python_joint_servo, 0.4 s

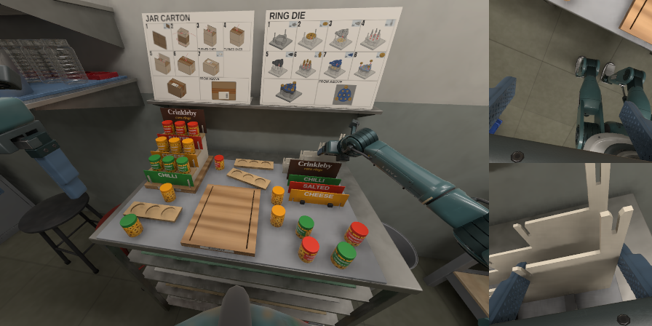R joints 58 48 -49 77 -140 60 35, 679 -394 129, 72 -14 -68, -18 -98 0, 87. L joints 3 125 26 122 -45 92 -139, 296 293 331, 0 0 -100, 0 -100 0, 110. Torso joints 404. Base. Head -2 36. Camera 117 -4 498, 81 -3 -59, -4 -100 0
right.servo_j([1.018, 0.837, -0.862, 1.351, -2.437, 1.040, 0.613])
right.gripper.move(0.087)
left.servo_j([0.050, 2.185, 0.451, 2.135, -0.794, 1.601, -2.434])
left.gripper.move(0.110)
torso.move(0.404)
base.move(0.000, 0.000, 0.000)
head.move(-0.042, 0.625)

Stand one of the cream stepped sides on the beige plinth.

right.servo_j([1.050, 0.835, -0.856, 1.363, -2.425, 1.083, 0.605])
right.gripper.move(0.077)
